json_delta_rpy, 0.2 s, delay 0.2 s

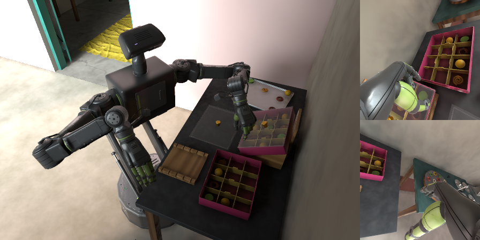R 424 -250 238, 0 0 -100, 100 0 0, 96, tips 15 -12 123, 21 106 124, 4 106 125, -13 107 122, -28 104 102. L 470 223 155, 1 -1 -100, -97 26 -1, 33, tips 15 -14 124, 15 -79 125, 6 -44 74, -10 -40 66, -21 -39 59. Base. Camera 985 -504 1053, -58 44 -69, 61 79 -2

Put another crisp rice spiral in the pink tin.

{"right": {"position": {"x": 0.0, "y": 0.4, "z": 0.1}}, "left": {"position": {"x": -23.4, "y": 41.0, "z": 2.4}, "rotation": {"roll": 0.0, "pitch": -0.2, "yaw": -0.9}}}
